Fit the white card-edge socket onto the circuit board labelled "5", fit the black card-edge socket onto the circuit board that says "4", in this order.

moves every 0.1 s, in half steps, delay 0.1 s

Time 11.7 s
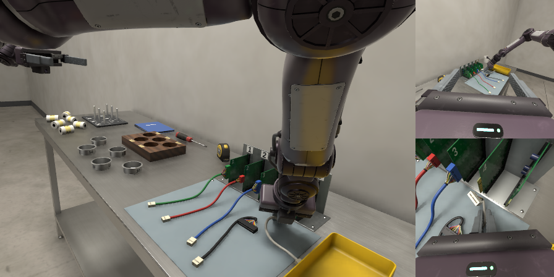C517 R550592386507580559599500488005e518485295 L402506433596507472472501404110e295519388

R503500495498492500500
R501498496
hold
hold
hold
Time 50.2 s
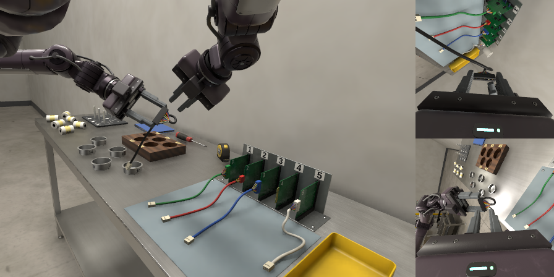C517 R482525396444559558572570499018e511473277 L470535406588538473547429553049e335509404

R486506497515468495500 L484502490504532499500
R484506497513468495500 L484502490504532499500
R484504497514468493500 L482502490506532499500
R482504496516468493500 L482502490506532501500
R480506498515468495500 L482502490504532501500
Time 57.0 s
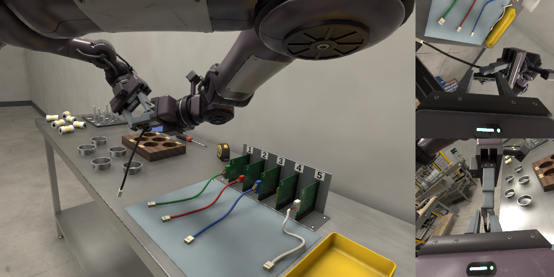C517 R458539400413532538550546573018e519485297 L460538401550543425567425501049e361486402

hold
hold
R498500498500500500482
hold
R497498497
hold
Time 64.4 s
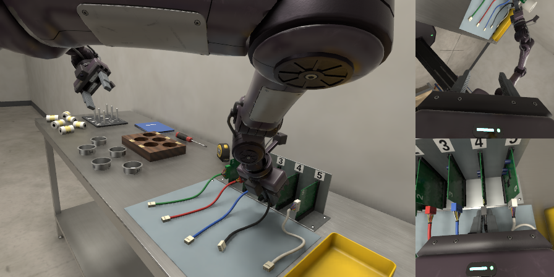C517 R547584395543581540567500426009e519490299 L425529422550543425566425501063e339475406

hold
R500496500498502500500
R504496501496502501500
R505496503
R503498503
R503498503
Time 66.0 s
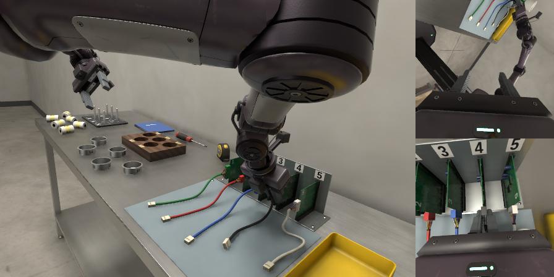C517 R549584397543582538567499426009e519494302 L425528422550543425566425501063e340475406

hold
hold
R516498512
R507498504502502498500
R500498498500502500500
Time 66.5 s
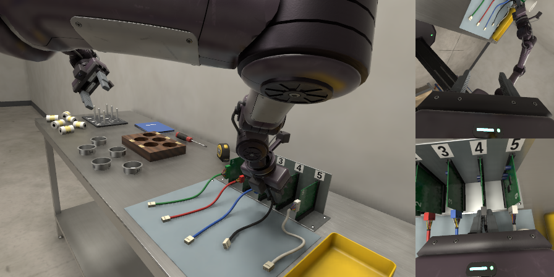C517 R549584397543582538567499426009e519493302 L425529422550543425566425501063e340475406

R495498495
R493498494
hold
R493498492
hold
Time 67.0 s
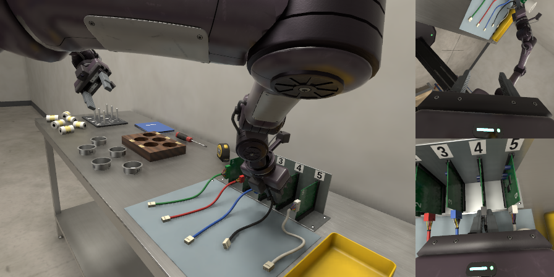C517 R549584397544582538566499425009e519492301 L425529423550543425566425501063e339475406

R497496497
hold
hold
R497496497
hold
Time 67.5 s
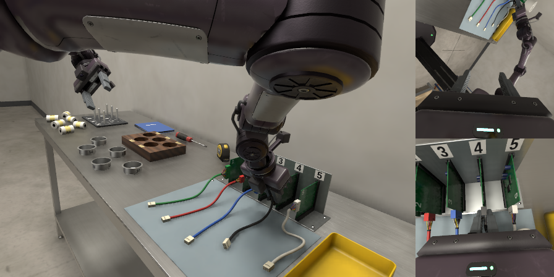C517 R549584397543582538566499425009e519493301 L425529422550543425566425501063e339475406

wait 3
R497496497500500500515
R495498495
R493498494
R495498495
hold
R500496498
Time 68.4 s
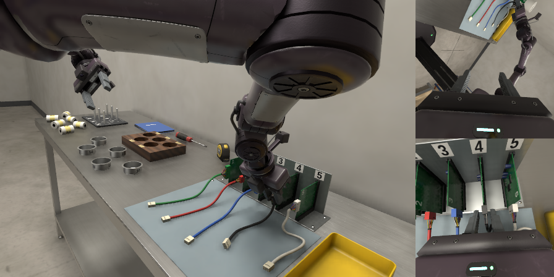C517 R549584397543582538566499425024e519492301 L425529422550543425566425501063e339475406

R498492498
R493482494
R488468491500502500500
R483454486
R478444481
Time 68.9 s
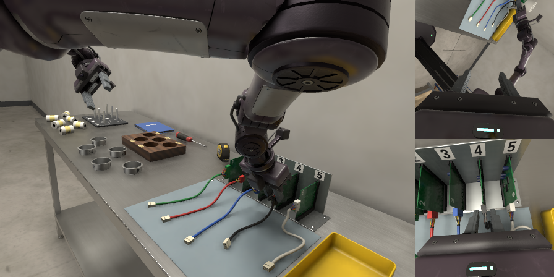C517 R548581396543582537566499425024e519490300 L425529422550543425566425501063e339475406

R474438478
R474436478
R474436478
R476436478
R478444481
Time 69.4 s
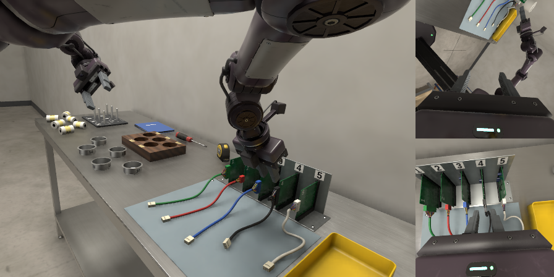C517 R541562390544582537566499425024e517478292 L425529422550543425566425501063e339475406

R481452484
R486464489
R489476494
R495490495
hold
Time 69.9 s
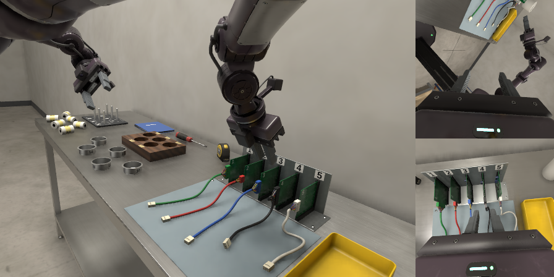C517 R537552387544582537566499425024e516475289 L425529422550543425566425501063e339475406

R498498498
hold
hold
hold
hold
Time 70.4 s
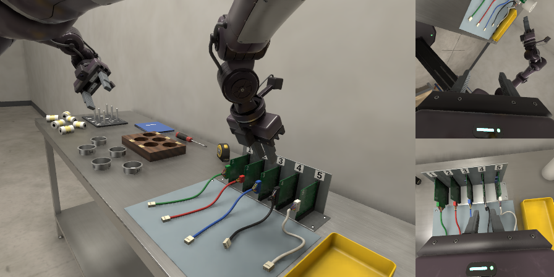C517 R537552387544582537566499425024e516475289 L425529422550543425566425501063e339475406

hold
hold
hold
hold
hold
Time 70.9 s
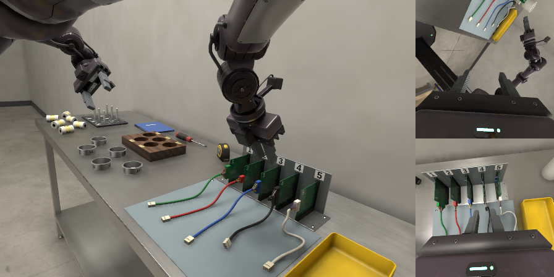C517 R537552387544582537566499425024e516475289 L425529422550543425566425501063e339475406

done
